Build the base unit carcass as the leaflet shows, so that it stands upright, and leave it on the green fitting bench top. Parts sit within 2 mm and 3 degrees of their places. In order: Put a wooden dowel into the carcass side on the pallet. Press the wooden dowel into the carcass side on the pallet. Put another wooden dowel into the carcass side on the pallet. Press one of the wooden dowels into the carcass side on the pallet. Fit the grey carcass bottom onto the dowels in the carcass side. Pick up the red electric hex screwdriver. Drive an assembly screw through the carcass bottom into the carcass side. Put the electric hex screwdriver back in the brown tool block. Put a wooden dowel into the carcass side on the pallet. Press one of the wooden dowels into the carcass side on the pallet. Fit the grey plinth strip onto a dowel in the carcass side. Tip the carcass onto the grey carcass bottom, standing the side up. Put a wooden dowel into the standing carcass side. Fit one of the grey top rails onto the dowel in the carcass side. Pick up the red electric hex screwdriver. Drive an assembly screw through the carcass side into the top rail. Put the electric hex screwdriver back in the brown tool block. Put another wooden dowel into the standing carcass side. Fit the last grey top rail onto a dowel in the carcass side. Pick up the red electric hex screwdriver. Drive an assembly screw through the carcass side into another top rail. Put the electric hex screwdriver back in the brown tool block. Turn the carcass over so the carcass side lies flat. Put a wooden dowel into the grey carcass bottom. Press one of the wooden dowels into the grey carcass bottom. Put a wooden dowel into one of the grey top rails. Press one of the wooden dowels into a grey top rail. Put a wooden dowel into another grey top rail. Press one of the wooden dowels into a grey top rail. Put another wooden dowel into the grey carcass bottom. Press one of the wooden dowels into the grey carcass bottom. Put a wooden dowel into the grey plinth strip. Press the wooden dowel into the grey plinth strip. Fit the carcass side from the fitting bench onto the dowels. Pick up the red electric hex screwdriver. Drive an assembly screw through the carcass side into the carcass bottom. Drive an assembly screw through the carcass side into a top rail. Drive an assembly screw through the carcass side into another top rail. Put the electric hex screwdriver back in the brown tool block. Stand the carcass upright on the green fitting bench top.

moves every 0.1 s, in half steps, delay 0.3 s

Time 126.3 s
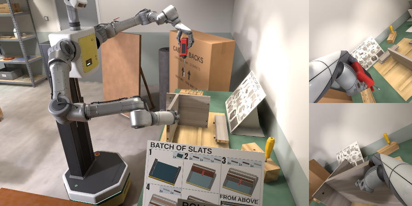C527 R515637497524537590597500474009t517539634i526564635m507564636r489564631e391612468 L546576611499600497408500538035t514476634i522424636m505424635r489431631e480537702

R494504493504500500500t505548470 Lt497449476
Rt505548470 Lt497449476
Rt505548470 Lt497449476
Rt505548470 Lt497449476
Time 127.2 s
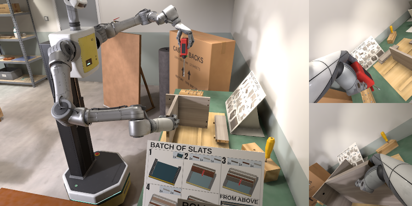C527 R515640494525531592597500474009t517539634i526564635m507565636r490565631e391616471 L546576612498600495407500537035t514476634i522424636m505424635r489431631e480538702

Rt505548470 L538546513472478534500t497449476
Rt505548470 L534550513472478534500t497449476
Rt505548470 L528556515472478532500t497449476
Rt505548470 L524562516472476532500t497449476e511546487
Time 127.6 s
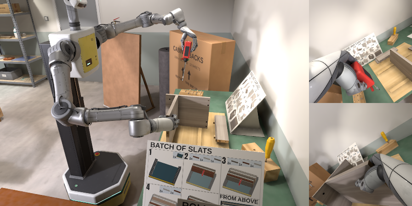C527 R515640494525531592597500474009t517539634i526564635m507564636r490565631e391616471 L553584613478595477405484526035t514476634i522424636m505424635r488431631e483545700

Rt505548470 L518568514472476532500t497449476e509548488
Rt505548470 L515574512472478532500t497449476
Rt506548470 L508580512472478532500t497449476
Rt506548470 L501582509474476535500t497449476
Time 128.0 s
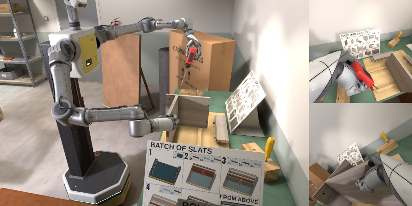C527 R515640494525531592597500474009t517539634i526564635m507564636r490565631e391616471 L559597614461579453408463515035t514476634i522424636m505424635r489431631e484555698

Rt506548470m498484492 L495586507474476535500t497449476
Rt506548470 L489588502472478532500t497449476r499500500
Rt506548470 L483592500472478532500t497449476e493572491
Rt506548470 L476594495472478534500t497449476e490574487
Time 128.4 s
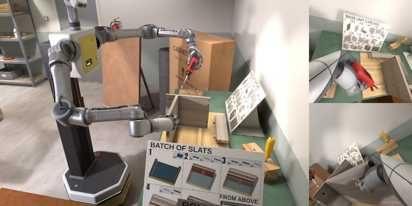C527 R515640494525531592597500474009t517539634i526564635m507565636r490565631e391616471 L561615615453555431419443510035t514476634i522424636m505424635r489431631e485570698

Rt506548470 L471594491474478535500t497450476e484580487
Rt505548470 L465598486474476535500t497449476r501500500e481582488
Rt505548470 L458596482472476534500t497449476
Rt505548470 L453594477472478534500t497449476
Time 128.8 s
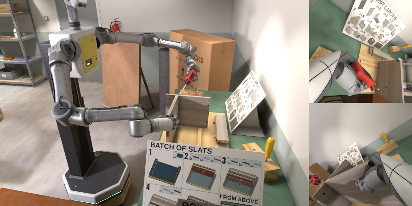C527 R515640494525531592597500474009t517539634i526564635m506564635r490565631e391616471 L557635614456525414434425512035t514475634i522424636m505424635r488431631e482587697

Rt505548470 L451590472474480533500t497449476
Rt505548470 L453580471478480530500t497449476
Rt505548470 L462550470484486519500t497449476
Rt505548470 L475524471492494510500t497449476
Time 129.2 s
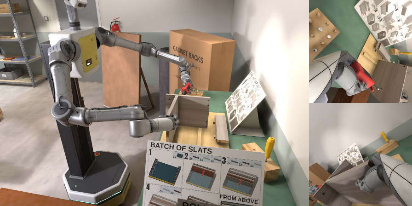C527 R515640494525531592597500474009t517539634i526564635m506564635r490565631e391616471 L549656608468496405453414519035t514475634i522424636m505424635r489431631e475606696

Rt505548470 L488506480t497450476
Rt505548470 L494498493t497450476m501520492
Rt505548470 Lt497449476
Rt505548470 Lt497449476
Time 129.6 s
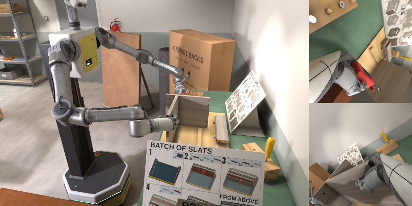C527 R515640494525531592597500474009t517539634i526564635m506564635r490565631e391616471 L543665602478483404463410525035t514475634i522424636m505424635r489431631e471613693

Rt505548470 Lt497450476
Rt505548470 Lt497450476
Rt505548470m500484493 L497496501t497450476
Rt505548470 Lt497450476
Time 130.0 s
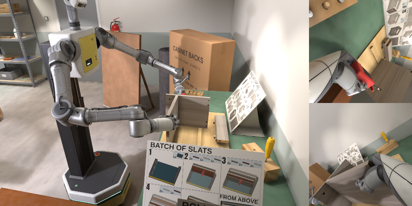C527 R515640494525531592597500474009t517539634i526564635m506564635r490565631e391616471 L543665602478483404463410524035t514475634i522424636m505424635r489431631e471613693

Rt505548470 Lt497450476r499500500
Rt505548470 L497496501t497450476
Rt505548470 Lt497450476
Rt505548470 Lt497450476m501519492r501500500
Rt505548470 L497492497t497450476
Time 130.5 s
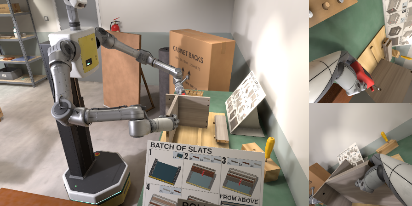C527 R515640494525531592597500474009t517539634i526564635m506565636r490565631e391616471 L543665602478483404463410524035t514475634i522424636m505424635r488431631e471613693

Rt505548470 L498486489t497450476e511490489
Rt505548470 L498484482t497450476
Rt505548470 L496490483t497450476
Rt505548470 L494496489t497450476
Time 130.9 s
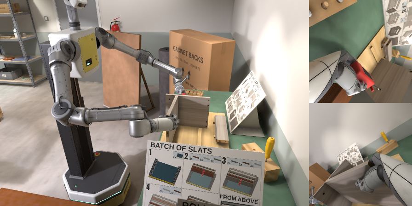C527 R515640494525531592597500474009t517539634i526564635m506565636r490565631e391616471 L543664600478483404463410524035t514475634i522424636m506424635r489431631e472612693

Rt505548470 L495496492t497450476
Rt505548470 L494496493t497450476
Rt505548470 L496496494t497450476
Rt505548470 L496496494t497450476
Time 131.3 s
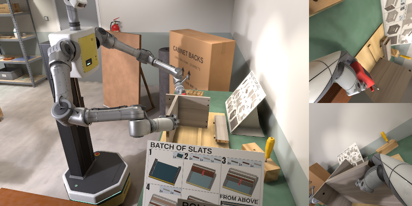C527 R515640494525531592597500474009t517539634i526564635m506565636r490565631e391616471 L543663597478483404463410524035t514475634i522424636m506424635r489431631e473612692

Rt505548470 L495494496t497450476
Rt505548470 L496494499t497450476
Rt505548470 Lt497450476
Rt505548470 Lt497450476m500520492
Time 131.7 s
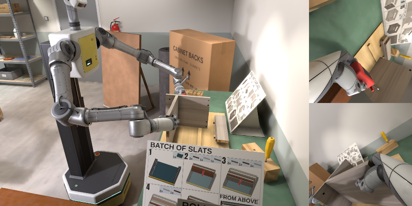C527 R515640494525531592597500474009t517539634i526564635m506565636r490565631e391616471 L542663596478483404463410524035t514475634i522424636m506424635r489431631e473612692

Rt505548470 Lt497450476
Rt505548470 Lt497450476
Rt505548470 L496498499t497450476
Rt505548470 L495496496t497450476r499501500
Rt505547470 L495494496501498498500t497450476
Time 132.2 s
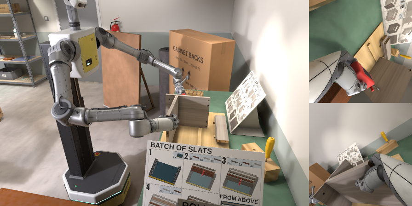C527 R515640494525531592597500474009t517539634i526564635m506565636r490565631e391616471 L543663596478483404463410524035t514475634i522424636m506424635r489431631e473612692

Rt505548470 L496488499505498498500t497450476
Rt505548470 L495486502507500498500t497450476r501500500
Rt505548470 L496484500509500499500t497450476
Rt505547470 L496484500510498497500t497450476
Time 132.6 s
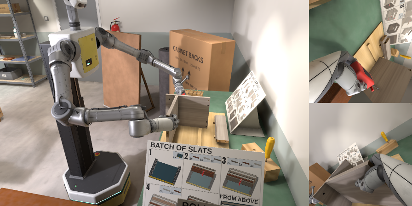C527 R515640494525531592597500474009t517539634i526564635m506565636r490565631e391616471 L542663595478485404462410522035t514475634i522424636m506424635r488432631e473611693

Rt505547470 L494484500508498497500t497450476
Rt505547470 L496488500505500498500t497450476
Rt505547470 L496492500t497450476
Rt505547471 Lt497450476
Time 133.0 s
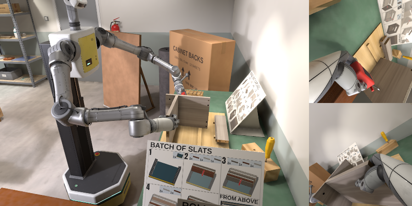C527 R515640494525531592597500474009t517539634i526564635m506564636r490565631e391616471 L542660595479492403460410516035t514475634i522424636m506424635r489431631e475605697

Rt505547471 Lt497450476
Rt505547471 L497496501500500500500t497450476
Rt505547471 Lt497450476
Rt505547471 Lt497450476
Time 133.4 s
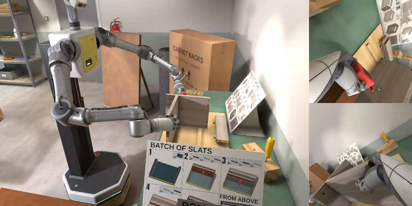C527 R515640494525531592597500474009t517539634i526564635m506564636r490565631e391616471 L541660595479493403460410515035t514475634i522424636m506424635r489431631e475604697

Rt505547471 L498496499t497450476
Rt505547471 L497496497t497450476r499500500
Rt505547471 L495496492t497450476
Rt505547471 L495496492t497450476
Rt505547471 L497496492t497450476
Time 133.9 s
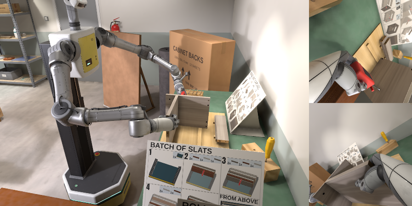C527 R515640494525531592597500474009t517539634i526564635m506564636r490564631e391616471 L541660594479493403460409515035t514475634i522424636m506424635r489431631e475604697

R499498504t505547471 L496496494t497450476
R498500506t505547471 L496496494t497450476
R497500507t505548471 L496494494t497450476
R499500508t505547471 L494496493t497450476
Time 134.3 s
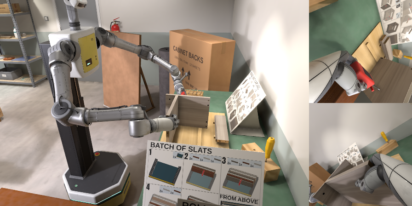C527 R515640494525531592597500474009t517539634i526564635m506564636r490564631e391616471 L541660593479493402460409515035t514475634i522424636m506424635r488432631e475604696

R498500510t505547471 L493496491t497450476
R499500513t505547471 L494496487t497450476
Rt504547471 L493494484t497450476
Rt504547471 L491494484t497450476
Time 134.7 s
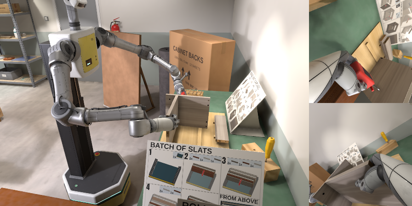C527 R515640494525531592596500474009t517539634i526564635m506564636r490564631e391616471 L541660592479493402460409515035t514475634i522424636m506424635r488432631e475604696

R499500514t504547471 L491494484t497450476
Rt504547471 L491494484t497450476
Rt504547471 L491494484t497450476
Rt504547471 L489496483t497450476i500534486r501500500
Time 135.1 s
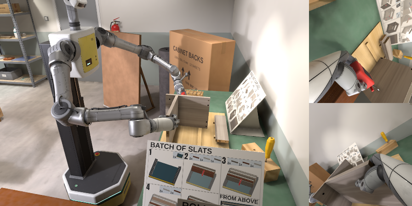C527 R515640495525531592596500474009t517539634i526564635m506564636r489564631e391616471 L541660592479493402460409515035t514475634i522424636m506424635r488432631e476604696

Rt504547471 Lt497450476
Rt504547471 L491494484t497450477i501535486
Rt504547471 L491494484t497450476i504536485r501505498
Rt504547471 Lt497450476i499534486
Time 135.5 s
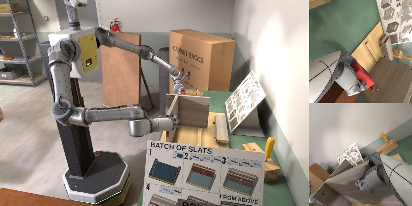C527 R515640495525531592596500474009t517539634i526564635m506564636r489564631e391616471 L541660591479493402461409515035t514475633i517424635m505424635r488431631e476604695

Rt504547471 Lt497449476i493527490r500503499
Rt504547471 L492496486t497450477i497532488m498519493r500499500
Rt504547471 L492496486t497450477i498534487r500498501
Rt504547471 L492496486t497450477i497532488
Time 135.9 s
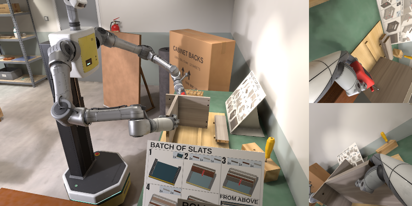C527 R515640495525531592596500474009t517539634i526564635m506564636r489564631e391616471 L541660591479493402461409515035t514475633i523424635m507424635r489436630e476604695

Rt504547471 L492494486t497450477i500535486r500501500
Rt504547471 L491494486t497451477i502536486r501497501
Rt504547471 Lt497451477i498534487
Rt504547471 L492496486t497451477i500535486r500497501
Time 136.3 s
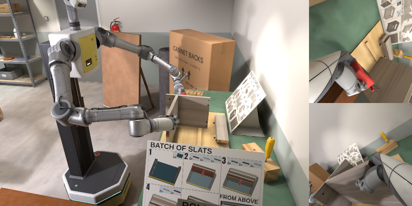C527 R515640495525531592596500474009t517539634i526564635m506564636r489564631e391616471 L541660590479493402461409515035t514475633i523423636m506424635r489435630e476604695

Rt504547471 Lt497451477i502536485m500520492
R501500513t504547471 L492494486t497451477i500535486r500498500
Rt504547471 Lt497450477i495530489r500501499
Rt504547471i495472485 L492496486t497450477i496531488m499519493r500503499
